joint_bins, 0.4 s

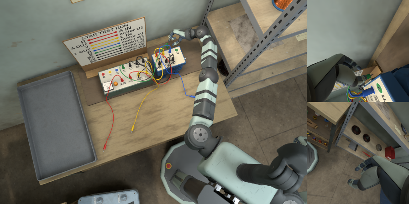R joints 118 65 54 127 58 5 -62, 383 -257 971, -28 -17 -94, 81 49 -33, 17, tips 13 18 104, 13 60 105, 5 36 63, -8 34 56. L joints 85 19 -33 23 45 -60 3, 487 616 996, -63 22 -75, -28 -96 -5, 10, tips 13 -24 104, 13 -56 105, 5 -37 62, -9 -33 56. Torso joints 812. Base. Camera -114 304 2268, 19 14 -97, 59 -81 0

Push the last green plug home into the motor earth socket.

128 128 128 128 128 128 128 55 128 128 128 128 128 128 128 128 128 128 128 128 146 132 178 159 170 186 93 6 128 130 128 128 126 128 127 128 129 128 128 129 128 128 128 128
